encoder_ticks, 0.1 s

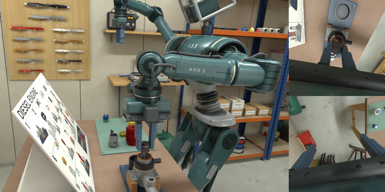R joints -18 135 41 99 135 -95 35, 387 -277 368, 0 0 -100, 0 100 0, 110. L joints 88 72 -84 82 89 -94 99, 462 485 132, -1 0 -100, -100 1 1, 23. Torso joints 430. Base. Camera 630 991 403, -29 -92 -26, -96 29 5
1842,3589,2514,3178,3581,965,2449,110,3052,2867,1091,2981,3060,974,3179,23,430,0,0,2048

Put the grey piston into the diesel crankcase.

1842,3589,2513,3178,3581,965,2449,110,3044,2867,1089,2982,3059,983,3179,0,430,0,0,2048
